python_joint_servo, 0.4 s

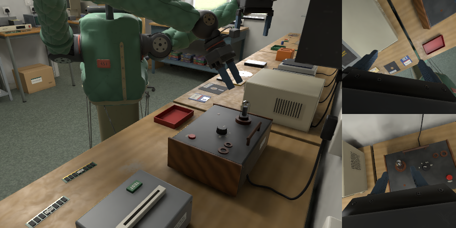R joints 127 -5 -108 90 -82 46 -125, 693 410 1099, 42 42 -80, 70 -71 0, 60. L joints 23 114 3 117 122 -103 26, 473 560 1219, 0 0 -100, 0 -100 0, 110. Torso joints 537. Camera 1396 62 1365, -87 17 -46, 18 98 2
right.servo_j([2.214, -0.087, -1.891, 1.570, -1.438, 0.799, -2.189])
right.gripper.move(0.060)
left.servo_j([0.408, 1.986, 0.045, 2.038, 2.135, -1.791, 0.454])
left.gripper.move(0.110)
torso.move(0.537)

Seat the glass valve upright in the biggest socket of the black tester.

right.servo_j([2.243, -0.061, -1.844, 1.560, -1.381, 0.851, -2.239])
left.servo_j([0.405, 1.986, 0.047, 2.037, 2.135, -1.791, 0.453])
